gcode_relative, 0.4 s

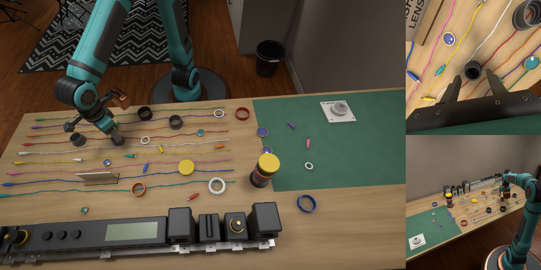R 579 -225 818, 0 0 -100, -59 -81 0, 56. Base. Camera 961 160 1432, -52 -5 -85, -2 100 -5

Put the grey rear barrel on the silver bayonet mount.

G91 G1 X-0.2 Y0.5 Z-4.3
